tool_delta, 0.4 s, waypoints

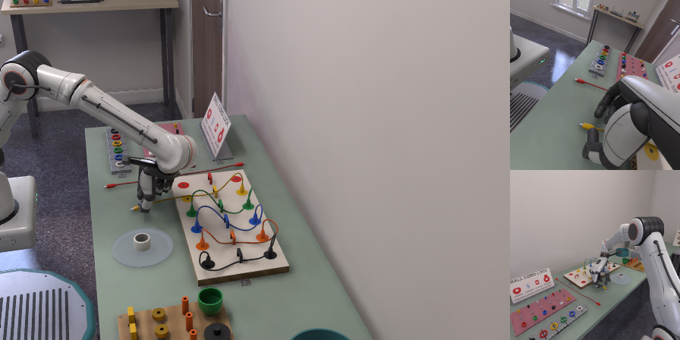R -282 983 1367, -28 96 -6, -21 0 98, 12, tips 24 43 154, 25 91 157, 9 62 105, -14 57 94, -30 56 84. Base. Camera 1002, 2 53 85, 100 -4 0

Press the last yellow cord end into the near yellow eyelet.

R500498519503505492501t500499500i500500500m500500500r500500500l500500500 B500500500
